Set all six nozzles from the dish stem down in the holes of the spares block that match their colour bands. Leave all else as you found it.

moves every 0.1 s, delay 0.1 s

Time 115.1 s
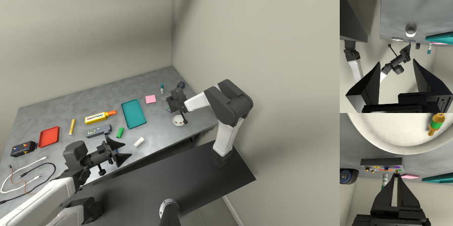C556 R497666372457568559417495445008 L444645290578527557437521575075

hold
hold
R500502499
R500504498499500501500
R500506498500500501500
R500506498501500502500
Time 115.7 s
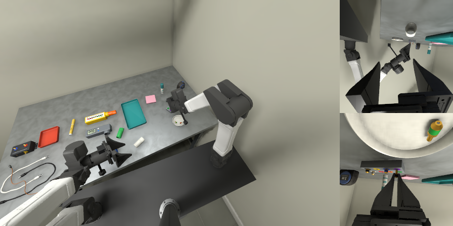C556 R497668372456568559417494445008 L444645290578527557437521575075

R501506497502500502500
R501506497502500502500
R501506497
hold
hold
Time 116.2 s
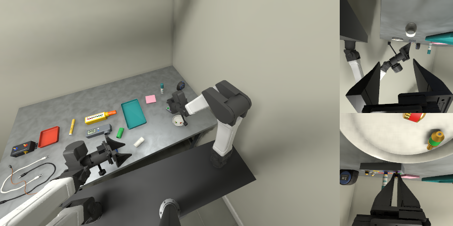C556 R497669372454564562417494445008 L444645290578527557437521575075

hold
R502505496498500499508
hold
hold
hold
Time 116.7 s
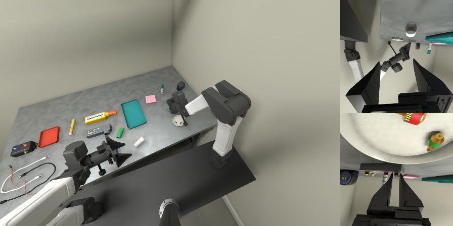C556 R497669372455564562417494445016 L444645290578527557437521575075

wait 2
R501496498
R501489498499499498500
R503481495499494493500
R507479490498488486500
R512485481495480477500
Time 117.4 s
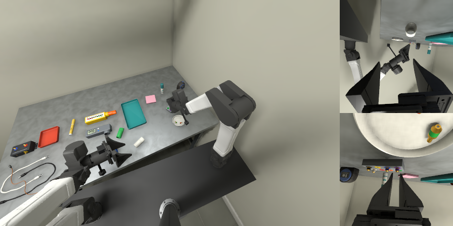C556 R499664370456569558420500440016 L444645290578527557437521575075

R517493474492472470500
R520498469490465467500
R521499468488461467500
R521501467487459470500
R521503468485459473500
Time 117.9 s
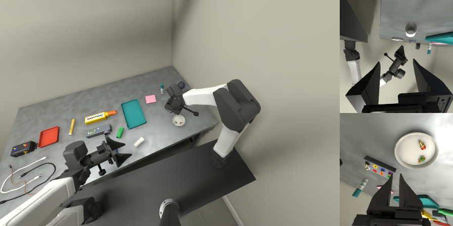C556 R508662357475593527468518407016 L444645290578527557437521575075

R520507469484459476500
R518510473484462480500
R514514479486470486500
R509515486490479491500
R504514492495489496500
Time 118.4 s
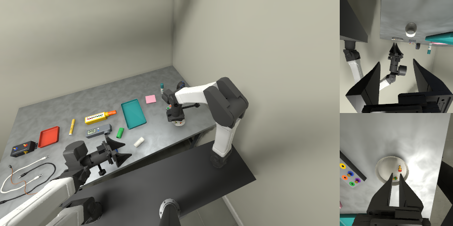C556 R515667346498600497524498403016 L444645290578527557437521575075

R502512496
R501508498
hold
hold
hold
R500508500500496500500
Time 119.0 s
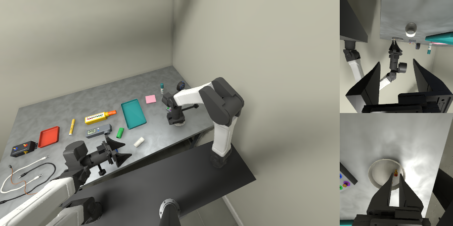C556 R516670345499600496527496404016 L444645290578527557437521575075

R500514500500493500500
R500513500
R499508500500497501500
hold
hold
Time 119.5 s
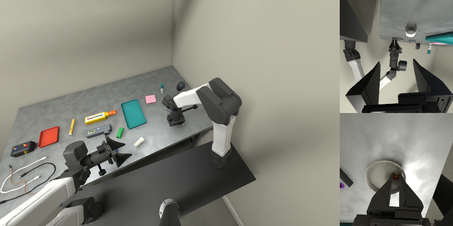C556 R516674345499600496532496405016 L444645290578527557437521575075

R499502500500499500497
hold
R499502501500499501497
hold
R498502500500499501497
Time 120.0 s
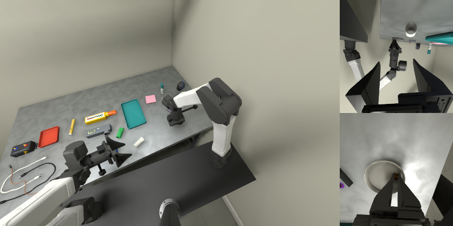C556 R516674345499600496533496406010 L444645290578527557437521575075

hold
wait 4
R499495500500499500500
R496488502501497498500
R481481509505489492500
R463479517511479485500
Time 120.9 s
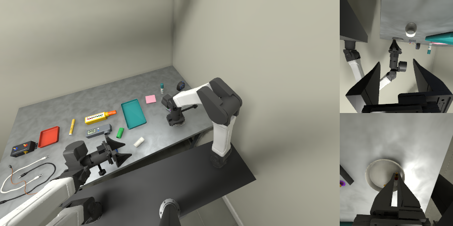C556 R514670346503600498537497407008 L444645290577527557437521575075

R450486522515470479500
R445495524518467476500
R450507521517469478500
R461515516513476482500
R479518509508486489500
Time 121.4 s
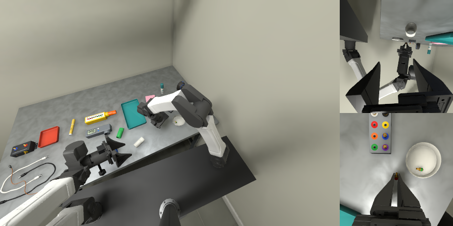C556 R491669355528591530574500433008 L444645290577527557437521575075

R491518504
R498514501
R500511501500500499500
R501508501
R500507500500500500507
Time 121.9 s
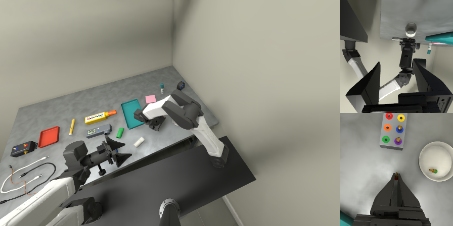C556 R489674356530589535577498437008 L444645290578527557437521575075

hold
hold
hold
hold
hold
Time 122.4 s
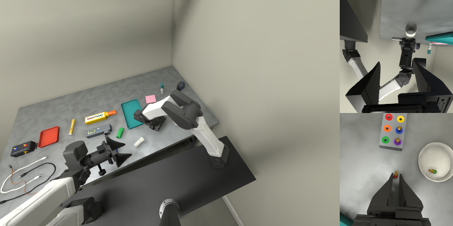C556 R489674356531588535577498437015 L444645290578527557437521575075

hold
R499506500499500502497
hold
R499506499498501501497
hold
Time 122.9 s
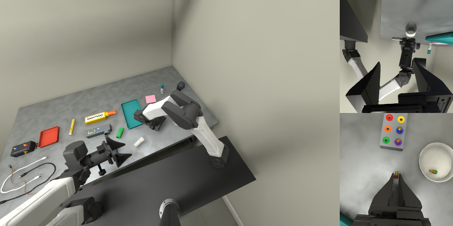C556 R490674357531588536578499437009 L444645290578527557437521575075

R498506499498501502497
hold
R499506498498500502500
hold
hold
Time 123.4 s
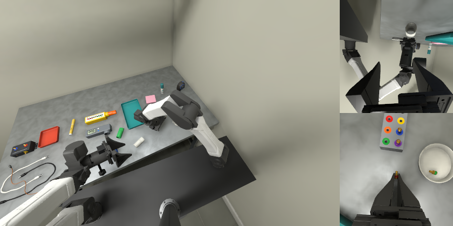C556 R490674357531588537577499437008 L444645290578527557437521575075

hold
R499497499498500501500
R499488501500501501500
R500480503501505504500
R501477506502510509500
R503481510504519517500
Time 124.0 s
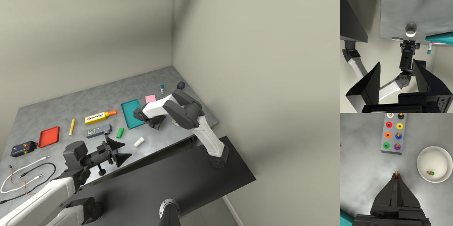C556 R490669358530588536574503433008 L444645290578527557437521575075

R504487514506526523500
R505492518507533529500
R506494521507538533500
R507494523507540535500
R507493524507540536500
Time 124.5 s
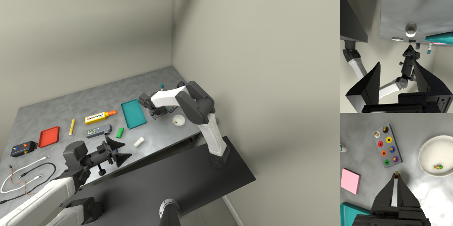C556 R493664367507593536522534408008 L444645290578527557437521575075

R507493524506539536500
R507493525505538537500
R507493524504536537500
R507493524504535536500
R508493524504533536500
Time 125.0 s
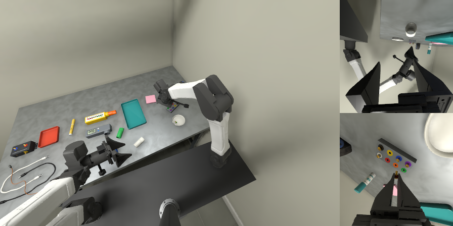C556 R497661379477584549440527425008 L444645290578527557437521575075

R508494524504530535500
R507497522503525532500
R505502518502520527500
R504508511501514519500
R502511506501509513500
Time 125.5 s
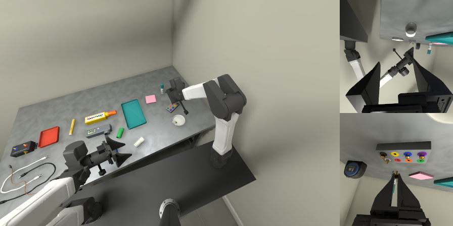C556 R499662387463570561414499450008 L444645290578527557437521575075

R500512503
R499510502
R499506501
R499503500500500501500
hold
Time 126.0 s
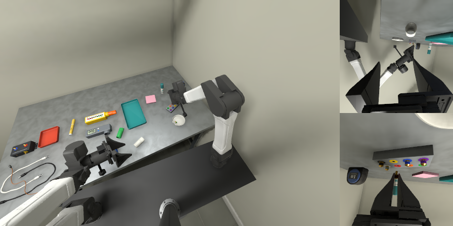C556 R500666388462568563412495453008 L444645290578527557437521575075

hold
R499500499
R499501498499501502500
R499502498
R499502498
hold
